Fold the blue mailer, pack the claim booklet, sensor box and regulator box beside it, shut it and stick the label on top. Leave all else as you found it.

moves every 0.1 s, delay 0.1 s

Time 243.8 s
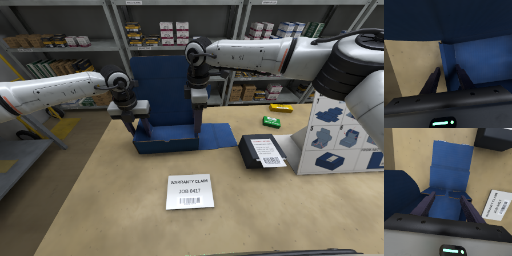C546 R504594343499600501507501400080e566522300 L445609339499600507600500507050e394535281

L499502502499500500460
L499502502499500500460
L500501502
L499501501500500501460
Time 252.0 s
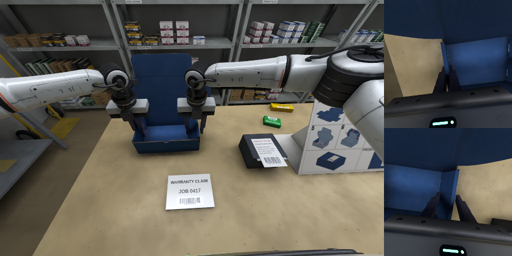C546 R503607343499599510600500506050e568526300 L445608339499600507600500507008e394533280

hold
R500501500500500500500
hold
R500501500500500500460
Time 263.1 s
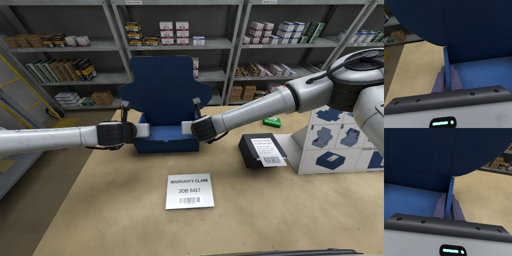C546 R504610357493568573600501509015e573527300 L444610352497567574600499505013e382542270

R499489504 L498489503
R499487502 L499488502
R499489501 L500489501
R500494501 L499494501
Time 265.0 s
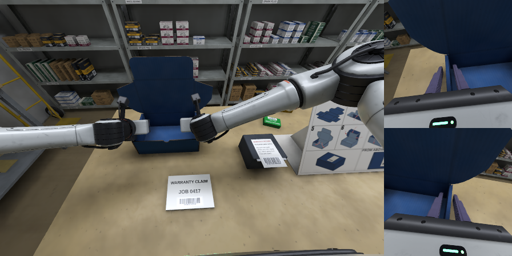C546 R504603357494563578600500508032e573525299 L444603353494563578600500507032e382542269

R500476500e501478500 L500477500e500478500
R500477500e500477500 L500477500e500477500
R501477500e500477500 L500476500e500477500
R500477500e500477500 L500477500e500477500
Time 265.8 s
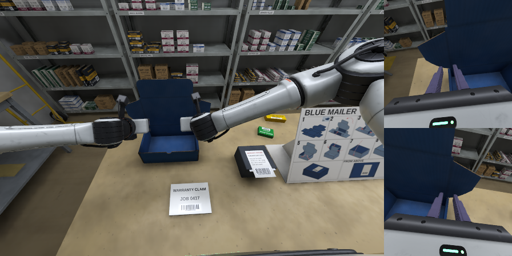C546 R504603357494563578600500508032e573525299 L444602353494563577600500507032e382541269

R500488500e499486501 L500488500e500485500
Re499493501 L500495500e501491500
R500499500
hold
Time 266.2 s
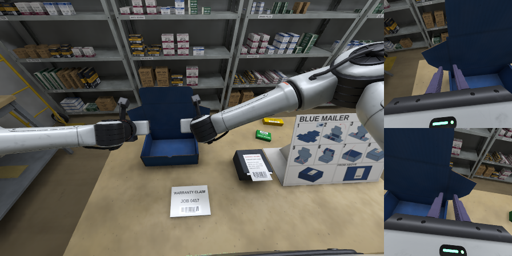C546 R504605357494563577600500508032e573525299 L444605353494563577600500507032e382541270

hold
hold
R525486499498508498518 L512500484496491495540
R551472498496516496500 L524502467491481490540
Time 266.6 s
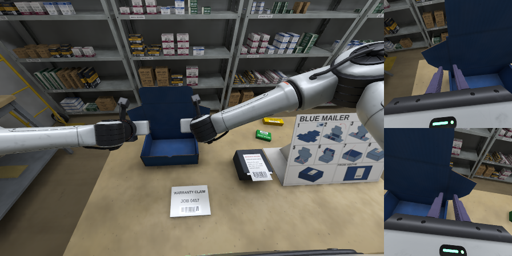C546 R505604357495563577600499506032e573525299 L444605352493564577600499509032e383541270

R561466497495518496500 L530502459489477489540
R561467497495518496500 L530503459489476489540
R560467497495519495500 L530504459489476488540
R561466496494519495500 L530504459489477488540
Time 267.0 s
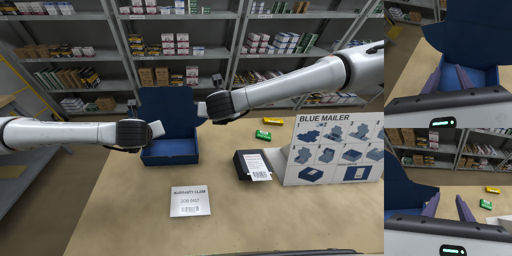C546 R530590356519568571598493480050e584515294 L457606335482576562589486543059e394544279

R561465495494519495500 L530506459489477488540
R561466495495519495500 L531508459489477489538e533500517
R560466495495519494500 L531511460489477489500e532487516
R560466495495519494500 L530512461490477488500e527486512
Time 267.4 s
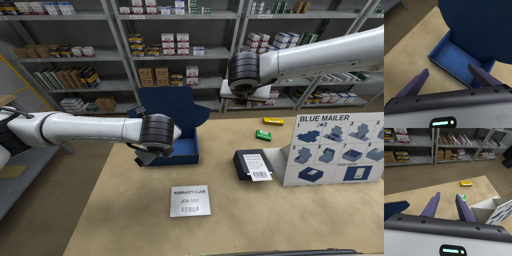C546 R556575354541571557588484456050e594508287 L470608317479588542566482572127e408547287

R561469494495519495500 L530515461489477488500e522500508
R562473494495519495500 L530517461489477488500
R564480494495520495500e510495490 L531519462489477488500
R566487493495520494500 L530519463490477488500
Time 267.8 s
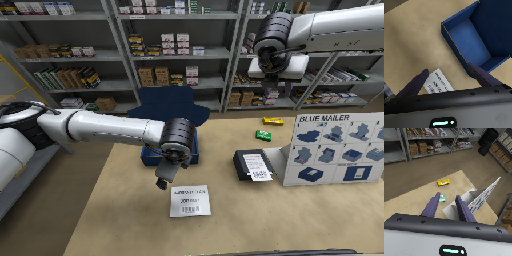C546 R583562351560571537571474435050e600504281 L483615300484596521534486593127e418547291

R566494493495519494500 L529517465490479488500
R567500493495518495500 L527514468491482489500
R566503493495518495500 L521511476493485492500
R566504493495518495500 L515508483495489495500
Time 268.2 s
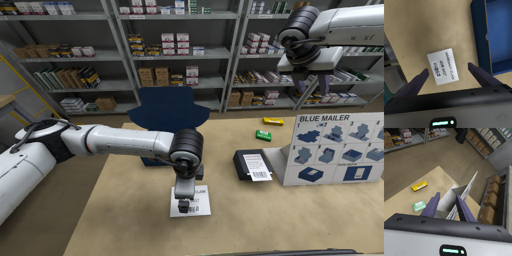C546 R612561348572568512548464420050e605505278 L495622286496600504503496600127e423557290

R565504493495518494500 L508505491497495497500
R564503493496518494500
R563503494496517495500 L500500500500500499500
R560503495496516495500
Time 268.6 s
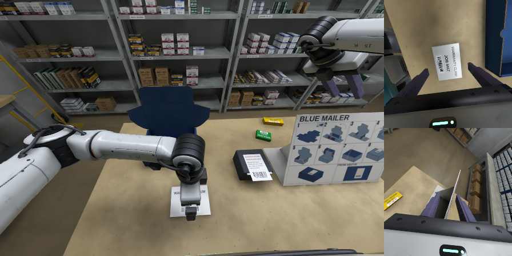C546 R640562345576563486522455413050e606511280 L498624282499600500495500600127e424561289

R548502496497513495500
R534502497498509496500
R517501500499504498500
hold
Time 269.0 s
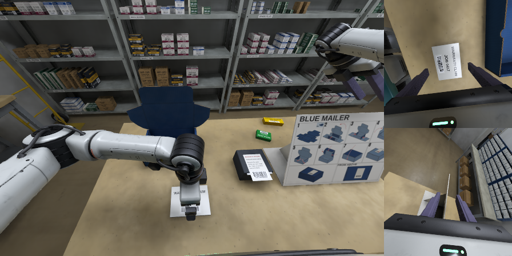C546 R659563342575558469503450413050e600519288 L498624282500600500495500600127e423561289

hold
R500500501
hold
R500500501
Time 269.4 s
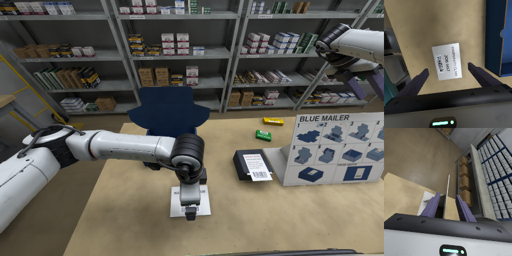C546 R660563342576558469503450413050e599520289 L498624282500600500495500600127e423561289

hold
hold
L500499500
hold
hold
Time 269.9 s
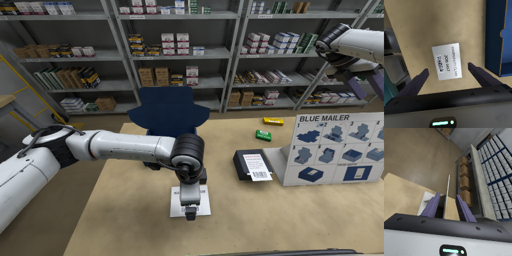C546 R660563343576558470503450413050e599520289 L498624283500600500495500600127e423561289

hold
L499515500
L499529500
L499532500
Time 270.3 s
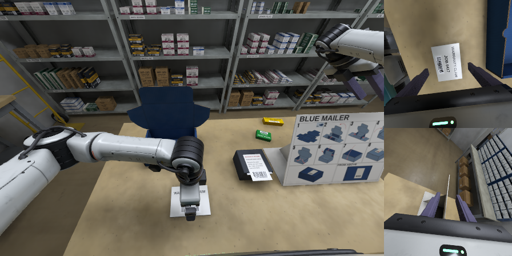C546 R660563343576558470503450413050e599520289 L498628282500600500495500600127e423562289

L499527500
L499520500
L500515500
L500508500
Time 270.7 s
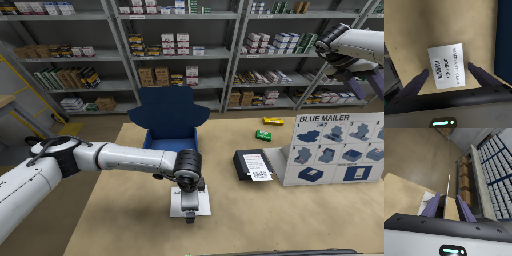C546 R660563343576558470503450413050e599520289 L497639283500600500495500600127e423568287

hold
hold
L500500500
L500500500500500500472
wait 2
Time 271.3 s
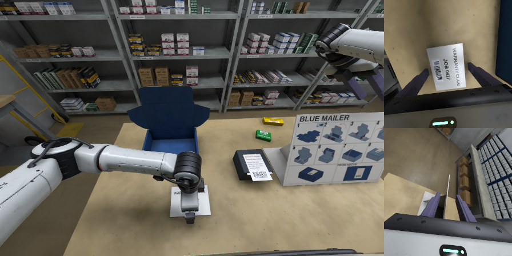C546 R660563343576558470503450413050e599520289 L498640283500600500495500600126e422568286

hold
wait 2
L500496501500500500493
L497474507500500500504
L494453516
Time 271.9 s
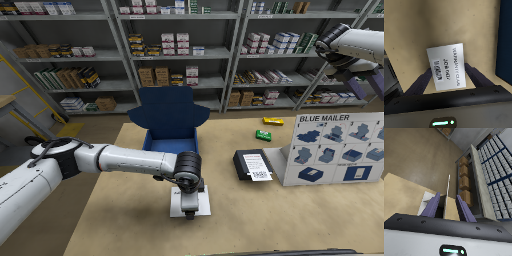C546 R660563343576558470503450413050e599520289 L498639283500600500495500600104e423568286

L488451531
L483460544
L480467552
L478472554
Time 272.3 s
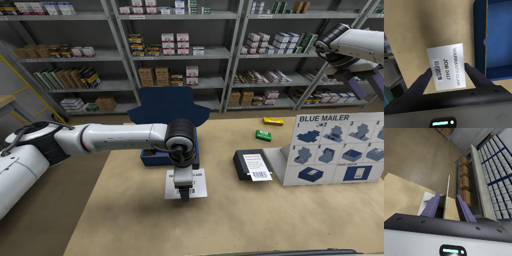C546 R660563343576558470503450413050e599520289 L493620295500600500495500600104e418557289

L477480557
L477489559
L477498558
L479503554
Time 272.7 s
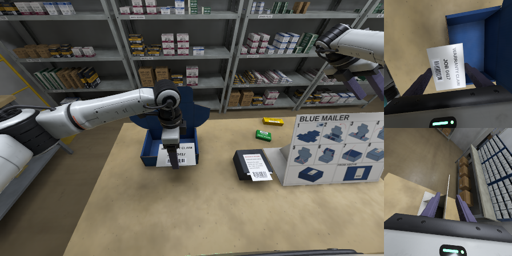C546 R660563343576558470503450413050e599520289 L483611320500600499495501600104e414550290

L483505543
L488504530
L494502516
hold
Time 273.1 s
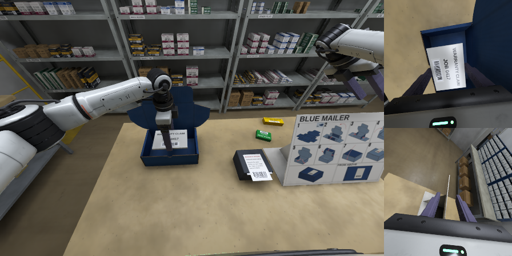C546 R660563343576558470503450413050e599520289 L475613338500600499495501600104e417548291

hold
hold
L501522500
L501543500
